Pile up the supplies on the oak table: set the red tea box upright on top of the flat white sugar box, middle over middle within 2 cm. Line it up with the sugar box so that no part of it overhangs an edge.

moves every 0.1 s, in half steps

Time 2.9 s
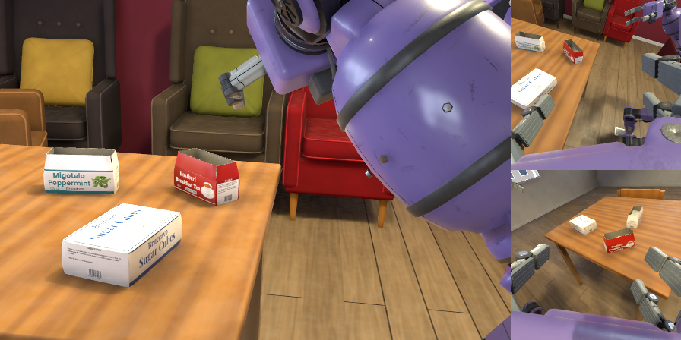C517 R554532552423533445457536582128e666559563 L511518410500542591591462518128e569547328

hold
L496504509
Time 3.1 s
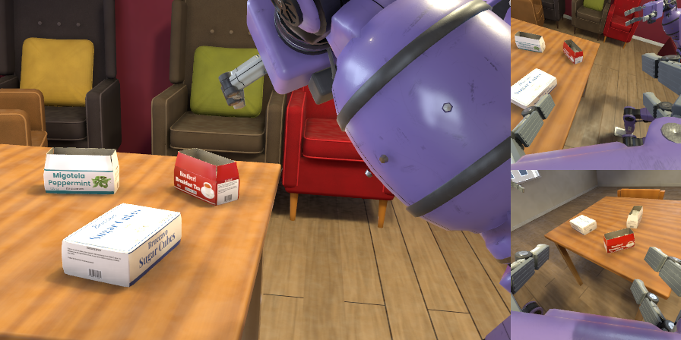C517 R554532552423533445457536582128e666559563 L511518410500542591591462518128e569547328

L492508523498500501500
L485516545496502501500
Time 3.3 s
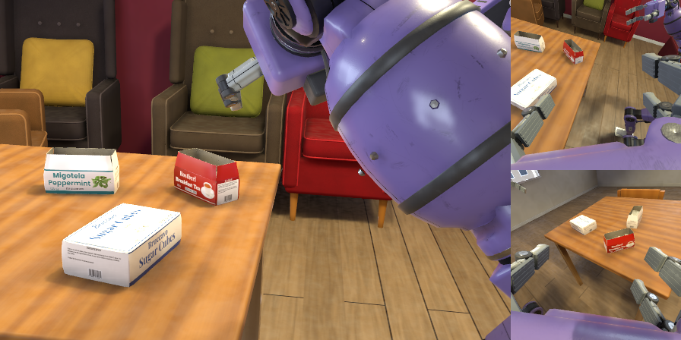C517 R554532552423533445457536583128e666559563 L510519413500543590591463518128e568547328

L476524571495502503500
L470532589493502504500
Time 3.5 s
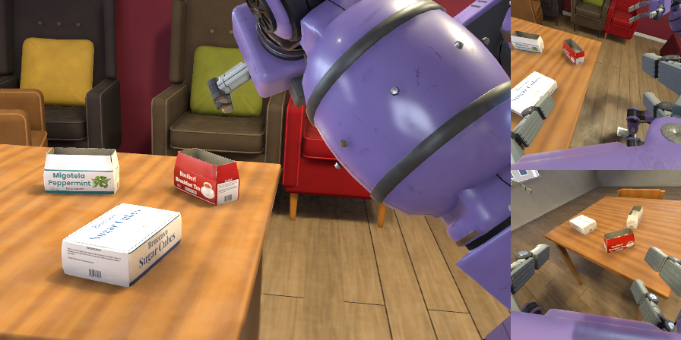C517 R554532552423534445457536583128e666559563 L507522422500545589592464518128e564546329

L468536596491500505500
L468538598491498505500e440492531
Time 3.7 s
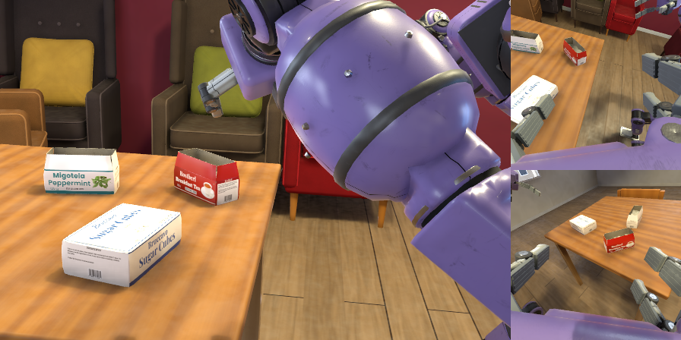C517 R554532552423534445457536583128e666559563 L503527432500549587592466519128e558544332

L470538597489496505500e436494538
L471538599489494505500
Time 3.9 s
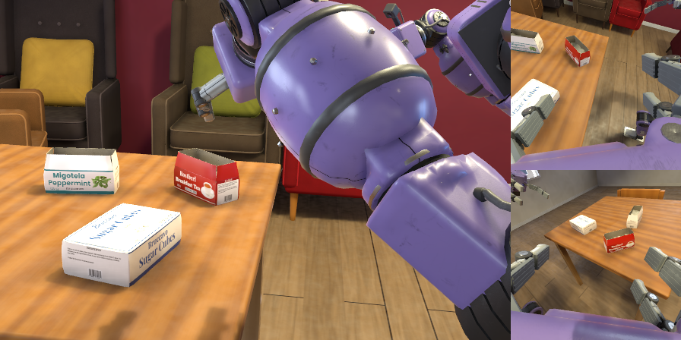C517 R554532552423534445457536583128e666559563 L500531443498553585592468522128e551543336

L471538599486492504500
L473540598485490504500
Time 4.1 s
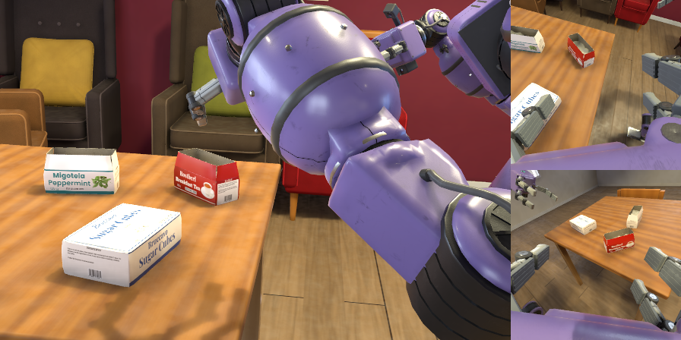C517 R554532552423534445457536583128e666559563 L498534451496556583592470524128e543542341

L473542598485490504500
L473542598482488503500
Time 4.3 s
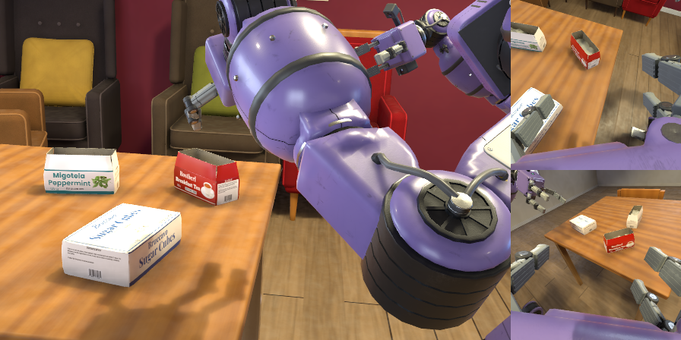C517 R554532552423534445457536583128e666559563 L494540465492562578591473531128e535541348

L475542598480486501480
L475544598480484501500e433502597
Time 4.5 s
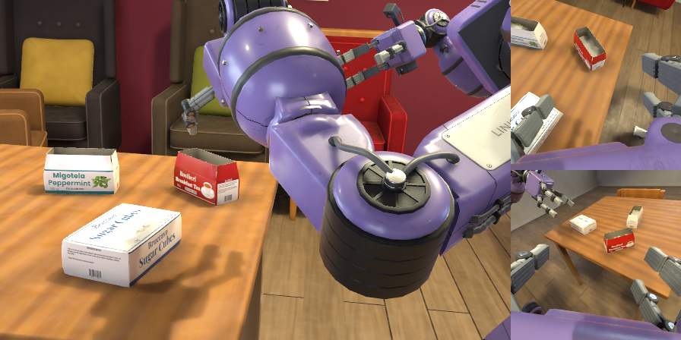C517 R554532552423534445457536583128e666559563 L492543473489567574590475536128e527540358

L477544597478482502500e439504605
L477544597476480502500
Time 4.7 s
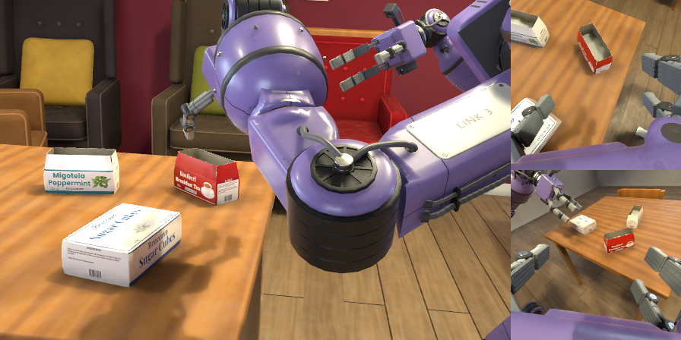C517 R554532552423534445457536583128e666559563 L490548483485572567588478543128e521541369

L478544597476480502500
L480548596475480500500
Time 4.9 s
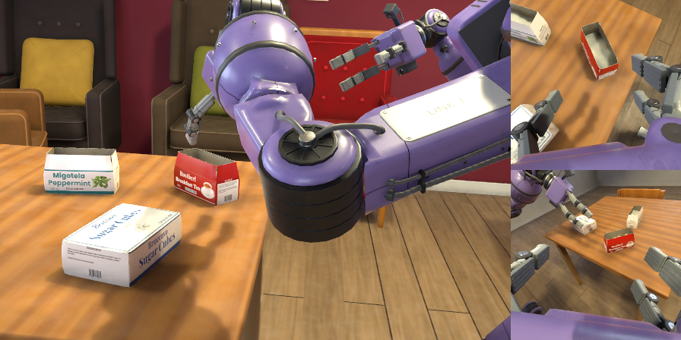C517 R554532552423534445457536583128e666559563 L487555496479580557583484553108e515539382

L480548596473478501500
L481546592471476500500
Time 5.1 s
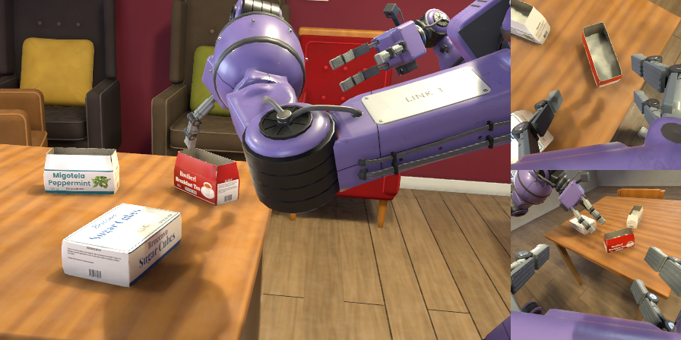C517 R554532552423534445457536583128e666559563 L484560507475585546579490561108e511538396

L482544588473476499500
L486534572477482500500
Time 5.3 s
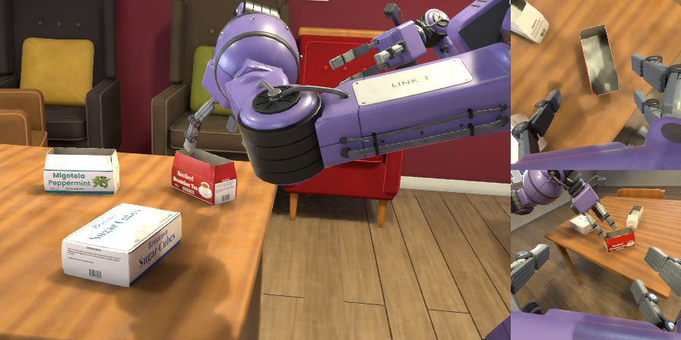C517 R554532552423534445457536583128e666559563 L483565516472589535573496568108e510535411

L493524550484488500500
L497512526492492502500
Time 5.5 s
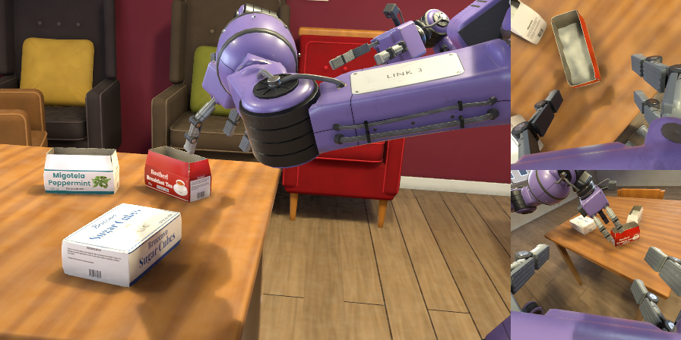C517 R554532552423534445457536582128e666559563 L482567520471591529571500571108e510533420

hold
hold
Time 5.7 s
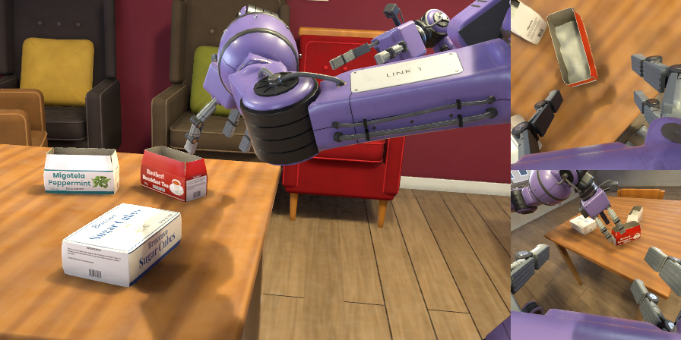C517 R554532552423533445457536583128e667559563 L482567521470591528570501571108e510532422

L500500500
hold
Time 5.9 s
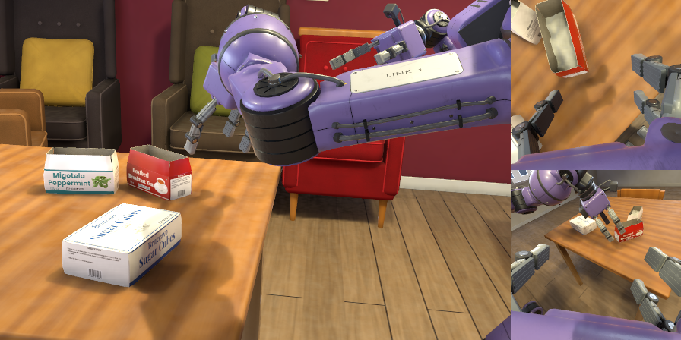C517 R554532552423533445457536582128e667559563 L482567521470591529570500571108e510533422

hold
L486500502
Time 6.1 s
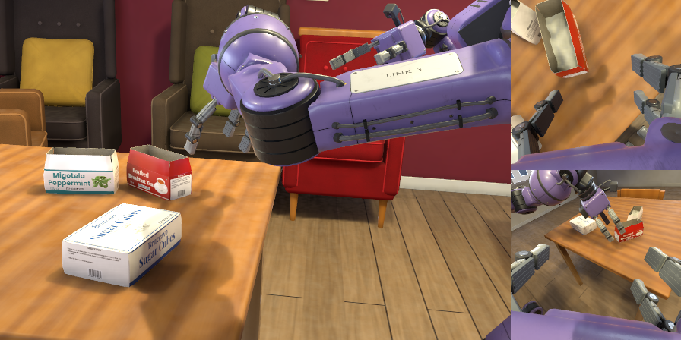C517 R554532552423533445457536582128e667559563 L482567521470591529570500571108e510533422

L464502506499498498500
L437502511501494498500
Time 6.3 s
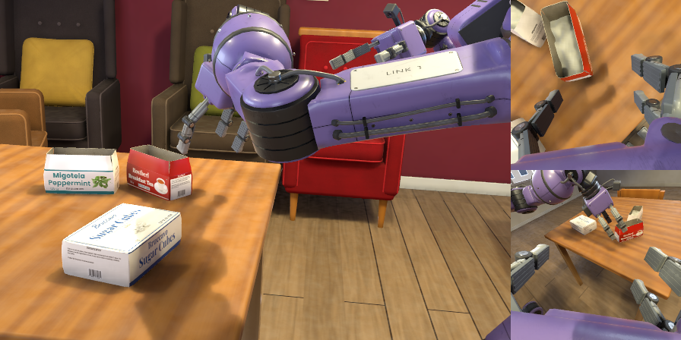C517 R554532552423533445457536582128e666559563 L477567522471591528569500572108e510532423

L413504517502492499500
L410514520500494500500
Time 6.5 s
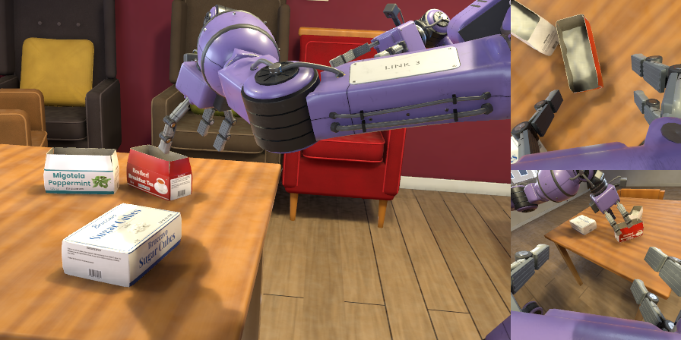C517 R554532552423533445457536583128e667559563 L469568523470591528567499574108e510530427

L425534520500496500500
L446554523
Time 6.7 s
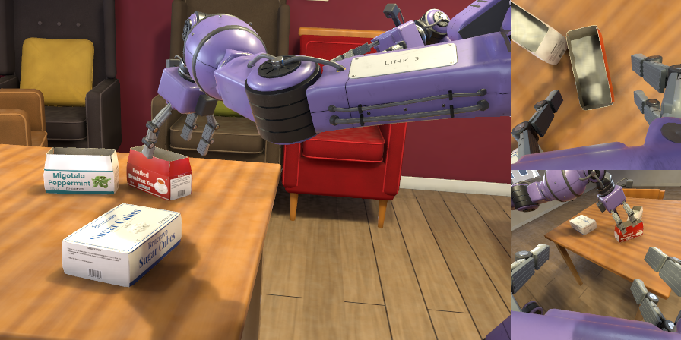C517 R554532552423534445457536583128e667559563 L459573526471592527566499575108e511528432

L463572523501498504478
L477568521
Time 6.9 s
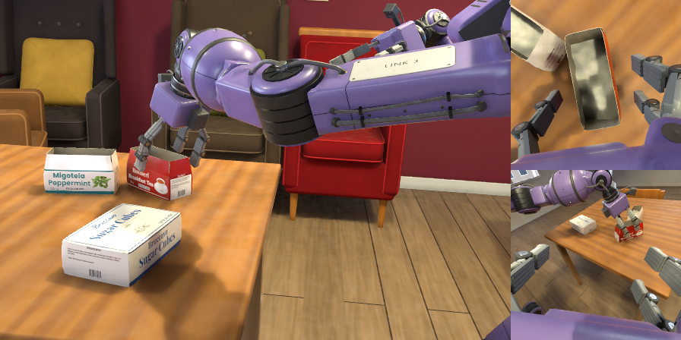C517 R554532552423534445457536583128e667559563 L456581528470592527566500575108e513530436

L484554517
L490532509
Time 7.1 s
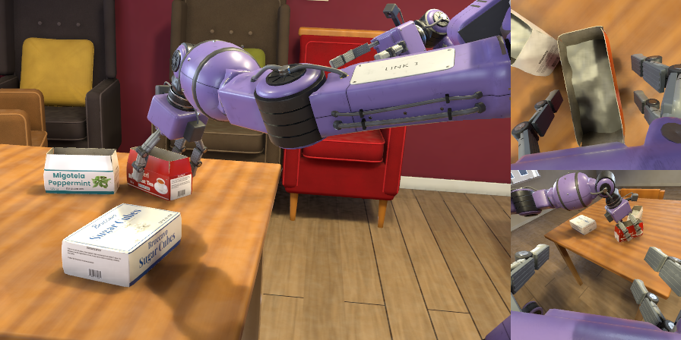C517 R554532552423534445457536583128e666559563 L454586530469591527566500575104e515532440

L497514503
hold
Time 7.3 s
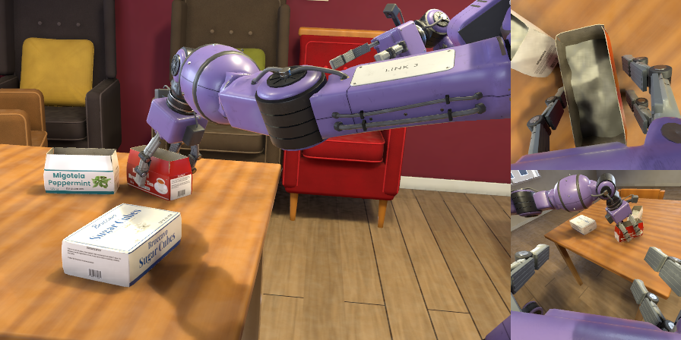C517 R554532552423533445457536583128e667559563 L454586530469591527566500575086e515532440

hold
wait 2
L500500500500500500468
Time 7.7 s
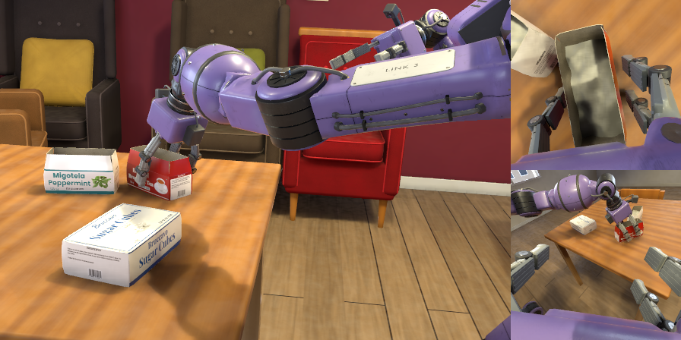C517 R554532552423533445457536582128e667559563 L454586530469591527566500575086e515532440

hold
hold
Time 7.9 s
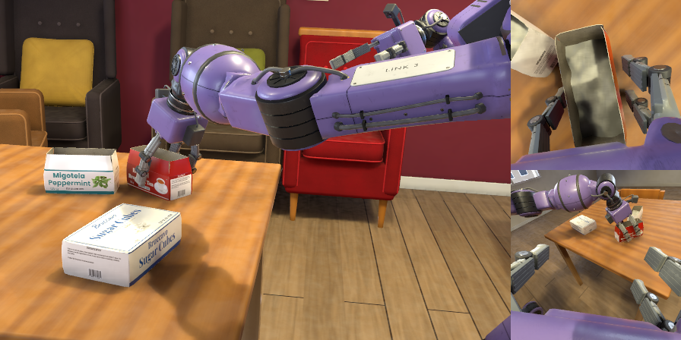C517 R554532552423533445457536582128e666559563 L454586530469591527566500575086e515532440

hold
hold
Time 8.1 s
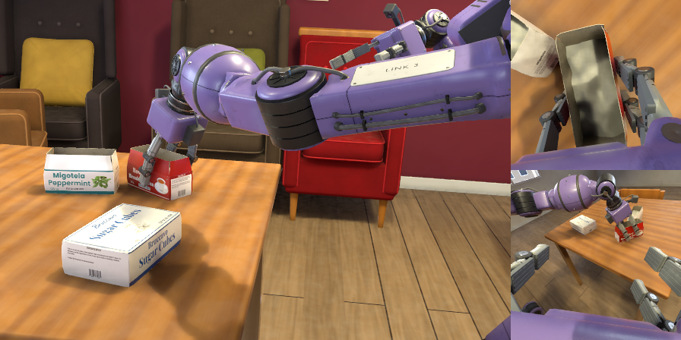C517 R554532552423533445457536582128e666559563 L454586530469591527566500575065e515532440

hold
L500498500
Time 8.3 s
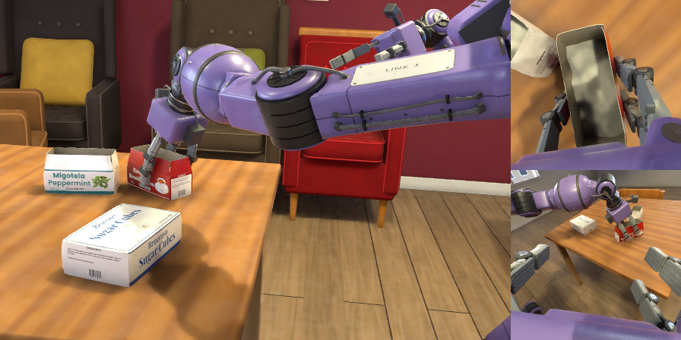C517 R554532552423533445457536582128e666559563 L454586530469591527566500575064e515532440

L500488500
L500472500
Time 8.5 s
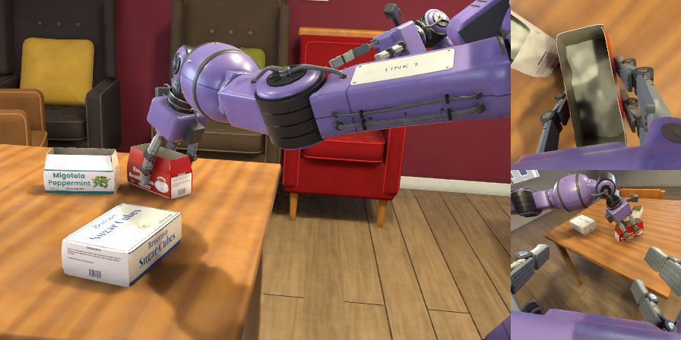C517 R554532552423533445457536582128e666559563 L454585530469591527566500575064e515532440

L500446500
L500424500
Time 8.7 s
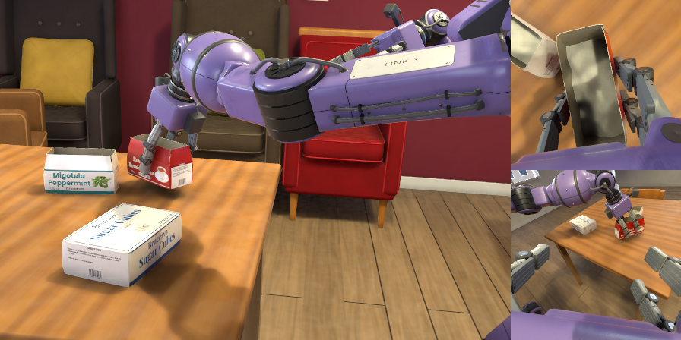C517 R554532552423533445457536582128e666559563 L454578530469591527566500575064e514530440

L499414498
L500416500
